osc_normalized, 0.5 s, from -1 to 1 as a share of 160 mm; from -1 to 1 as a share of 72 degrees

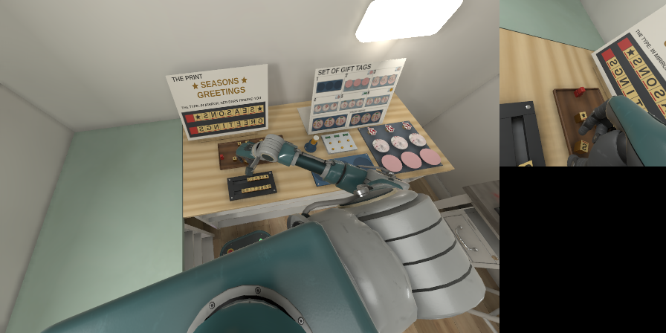R 434 -123 862, -1 -1 -100, 83 56 -2, 18, tips 15 24 125, 15 69 126, 6 44 72, -10 41 64, -22 40 58. Base. Head -20 64. Camera 111 -26 1521, 41 -15 -90, -34 -94 0

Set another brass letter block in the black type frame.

[0.144, -0.061, -0.070, 0.000, 0.000, 0.119, 0.63, 0.000, 0.000, 0.000, 0.000, 0.000, 0.000, 0.000, 0.004, 0.008, 0.000, -0.007, 0.006, 0.003, -0.010, 0.014, 0.000, 0.000, 0.000, 0.000, 0.000]
